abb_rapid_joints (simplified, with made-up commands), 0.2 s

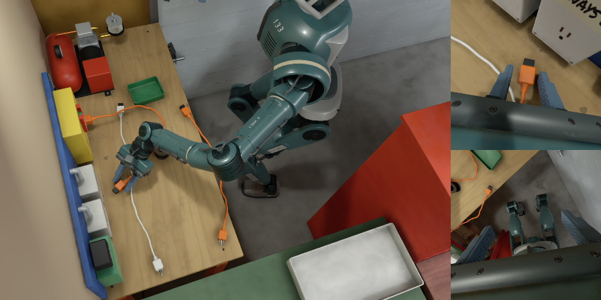R joints 140 19 -99 90 -43 98 -108, 351 -34 1180, 0 0 -100, 0 -100 0, 110. L joints 84 58 -114 91 -142 70 110, 539 470 783, 39 58 -71, 82 -57 -2, 41. Torso joints 328. Base. Camera 290 951 2099, -5 -44 -90, -99 -9 10
T_ROB_R: MoveAbsJ [140.1,18.7,-98.6,90.5,-42.7,98.0,-108.4], v10, fine, tool0;
T_ROB_R: g_MoveTo 110.0;
T_ROB_L: MoveAbsJ [84.1,57.6,-113.8,90.5,-142.2,70.5,110.1], v10, fine, tool0;
T_ROB_L: g_MoveTo 41.3;
Set_torso [327.8];
Set_base [0.0,0.0,0.0];

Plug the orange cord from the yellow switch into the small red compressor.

T_ROB_L: MoveAbsJ [83.6,57.3,-113.8,90.1,-142.5,70.1,110.4], v30, fine, tool0;
